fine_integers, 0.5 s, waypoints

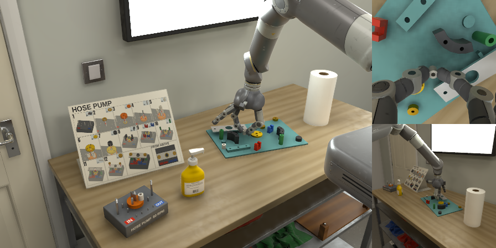R 704 -22 873, 8 5 -100, 83 56 9, 9, tips 0 -19 175, 30 117 164, 0 14 177, -30 115 164. Base. Camera -307 716 1535, 80 -38 -46, -44 -90 -1
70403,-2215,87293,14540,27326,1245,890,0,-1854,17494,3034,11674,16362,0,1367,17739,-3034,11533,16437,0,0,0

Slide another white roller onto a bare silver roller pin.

69756,-991,97592,14427,27408,1135,0,0,-792,17112,3034,10219,17310,0,-171,17077,-3034,9970,17445,1,1,-5
